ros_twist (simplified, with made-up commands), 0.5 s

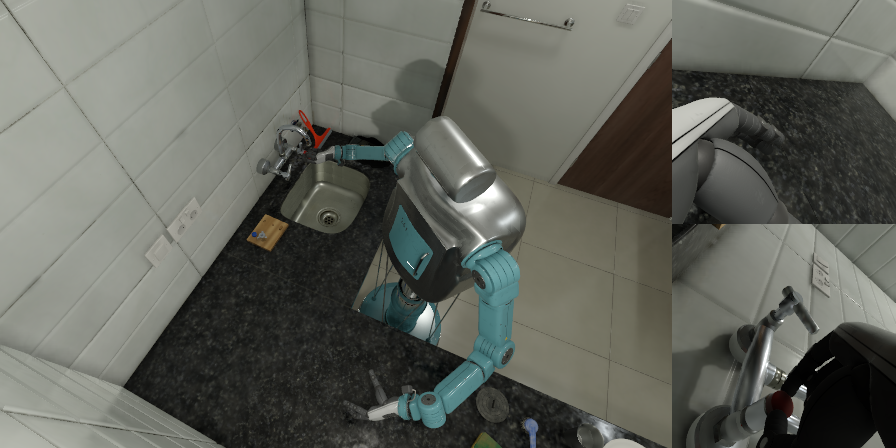R 231 -683 159, 64 -77 -2, 74 61 27, 8, tips 17 31 107, 18 62 109, 6 44 63. L 443 308 162, 23 -89 -39, -88 -36 31, 96, tips 15 12 123, 21 -106 124, 4 -106 125. Base. Camera 586 450 1368, -23 -50 -84, -91 41 0

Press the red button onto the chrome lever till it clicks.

right_twist: {linear: {x: 0.001, y: -0.001, z: 0.001}, angular: {x: 0.00, y: 0.00, z: 0.00}}
right_gripper: {position: 0.018}
right_thumb: {thumb_x: -0.002, thumb_y: -0.020, thumb_z: 0.004}
right_index: {index_x: -0.002, index_y: 0.023, index_z: -0.002}
right_middle: {middle_x: 0.000, middle_y: -0.002, middle_z: 0.008}
left_twist: {linear: {x: 0.000, y: 0.000, z: 0.000}, angular: {x: 0.00, y: 0.00, z: 0.00}}
left_gripper: {position: 0.096}
left_thumb: {thumb_x: 0.000, thumb_y: 0.000, thumb_z: 0.000}
left_index: {index_x: 0.000, index_y: 0.000, index_z: 0.000}
left_middle: {middle_x: 0.000, middle_y: 0.000, middle_z: 0.000}
cmd_vel: {linear: {x: 0.000, y: 0.001}, angular: {z: -0.001}}
